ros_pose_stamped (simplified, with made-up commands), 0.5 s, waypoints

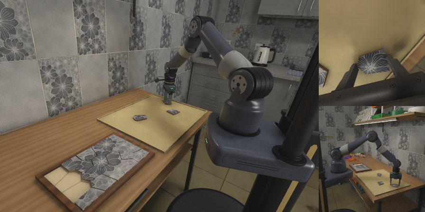R 395 -450 23, 0 0 -100, 45 -89 0, 70. Base. Camera 277 659 479, 14 -90 -41, -98 -19 8
pose: {position: {x: 0.3946, y: -0.4499, z: 0.0235}, orientation: {x: -0.973, y: -0.230, z: 0.001, w: 0.001}}
gripper: {position: 0.0704}
base: {forward: 0.0000, left: 0.0000, turn_left: 0.000}

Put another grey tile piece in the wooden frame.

pose: {position: {x: 0.3953, y: -0.4442, z: 0.0381}, orientation: {x: -0.967, y: -0.254, z: 0.002, w: 0.002}}
gripper: {position: 0.0639}
